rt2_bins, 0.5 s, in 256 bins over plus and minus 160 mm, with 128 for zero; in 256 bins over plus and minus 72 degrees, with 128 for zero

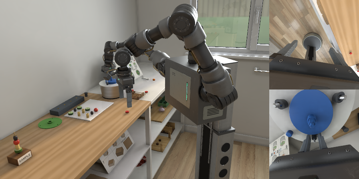R 329 -841 131, 8 -19 -98, 93 37 0, 25. L 454 56 300, 0 0 -100, 0 -100 0, 110. Base. Camera 756 1080 743, -30 -89 -34, -94 34 -4

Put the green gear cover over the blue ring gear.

0 128 128 155 128 128 128 198 128 128 128 128 128 128 0 128 128 128
